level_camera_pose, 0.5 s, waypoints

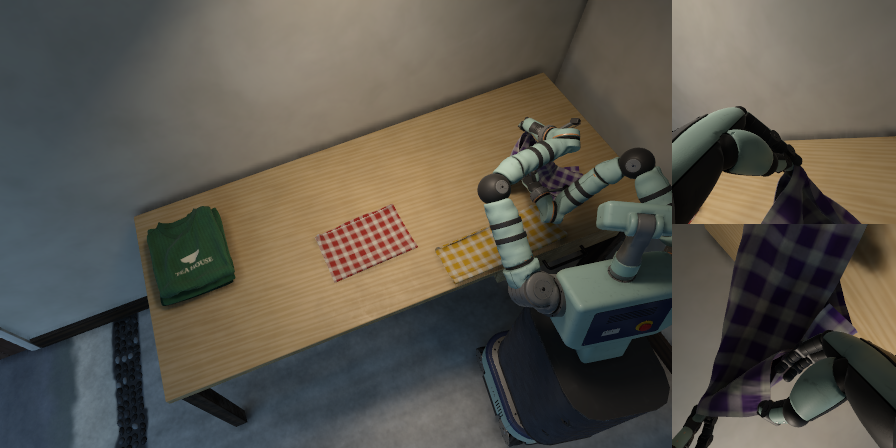R 532 1377 1027, -29 -64 71, -24 77 60, 34, tips 13 16 104, 18 63 105, 4 63 105. L 531 1283 1096, 10 82 56, 81 26 -52, 0, tips 10 -40 104, 18 -38 104, 3 -43 108. Base. Camera 2394, -8 86 50, 100 9 0
R633844507471436571476577560034t500500500i500500500m500500500 L633821524510582556581526448000t500500500i500500500m500500500 B500500500

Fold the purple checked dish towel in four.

R631840511471436571476577559034 Lt507471484i497519488m502516491
